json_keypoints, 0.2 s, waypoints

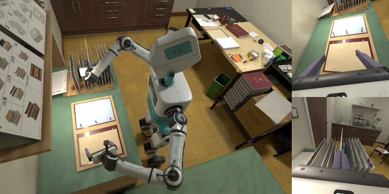R 544 -328 309, 11 -93 -34, -99 -12 0, 2. L 521 236 122, 32 -63 -71, -94 -30 -16, 128. Base. Camera 408 610 1151, -21 -56 -80, -97 20 12
{"right": {"points": [531.2, -215.9, 350.4, 555.3, -326.5, 309.3, 533.5, -329.1, 309.4]}, "left": {"points": [483.1, 311.1, 207.5, 451.9, 213.4, 110.8, 591.0, 258.3, 133.8]}, "base": [0.0, 0.0, 0.000]}

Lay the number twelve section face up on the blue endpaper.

{"right": {"points": [529.9, -215.8, 400.5, 554.2, -327.0, 361.2, 532.8, -329.6, 361.1]}, "left": {"points": [483.0, 311.0, 207.8, 451.7, 213.3, 111.2, 590.8, 258.3, 133.8]}, "base": [0.0, -0.1, 0.000]}
